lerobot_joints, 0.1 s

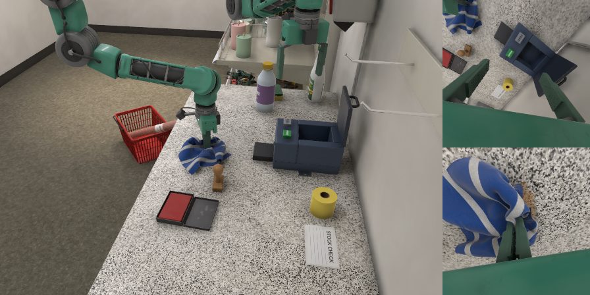R joints -76 -41 32 89 151 95 134, 68 27 -2, 1 0 -100, -100 -5 -1, 3. L joints 13 -68 48 137 111 159 98, 180 276 298, 0 0 -100, 0 100 0, 104. Torso joints 549. Base. Camera 1077 -120 705, -81 16 -57, 19 98 0
{"right_j1.pos": -76.2, "right_j2.pos": -40.8, "right_j3.pos": 32.1, "right_j4.pos": 88.6, "right_j5.pos": 150.7, "right_j6.pos": 95.4, "right_j7.pos": 134.4, "right_grip.pos": 3, "left_j1.pos": 12.8, "left_j2.pos": -67.5, "left_j3.pos": 47.6, "left_j4.pos": 136.6, "left_j5.pos": 110.6, "left_j6.pos": 158.7, "left_j7.pos": 97.7, "left_grip.pos": 100, "t1.pos": 549.1, "forward.pos": 0.0, "left.pos": 0.0, "turn_left.pos": 0.0}

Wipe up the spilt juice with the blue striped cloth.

{"right_j1.pos": -81.9, "right_j2.pos": -39.9, "right_j3.pos": 31.5, "right_j4.pos": 88.1, "right_j5.pos": 151.3, "right_j6.pos": 95.5, "right_j7.pos": 139.9, "right_grip.pos": 5, "left_j1.pos": 12.9, "left_j2.pos": -67.7, "left_j3.pos": 47.6, "left_j4.pos": 136.8, "left_j5.pos": 110.6, "left_j6.pos": 158.7, "left_j7.pos": 97.7, "left_grip.pos": 100, "t1.pos": 548.7, "forward.pos": 0.0, "left.pos": 0.0, "turn_left.pos": 0.0}
